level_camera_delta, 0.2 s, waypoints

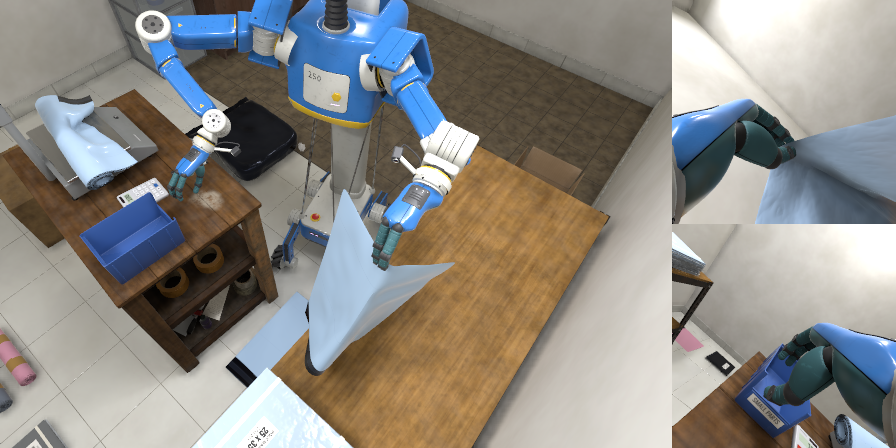R -425 1001 786, -25 91 -34, -52 -42 -74, 47, tips 15 16 124, 21 78 125, 4 78 125. L 90 635 362, -28 85 -45, 45 53 72, 2, tips 15 -41 123, 21 -55 125, 4 -61 124. Base. Camera 1967, 1 83 56, 100 -1 0

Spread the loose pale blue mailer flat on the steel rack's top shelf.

R500500500500500500499t500500501i500500500m500500500 L538501473499497501498t500498500i500501500m500500500 B500500500
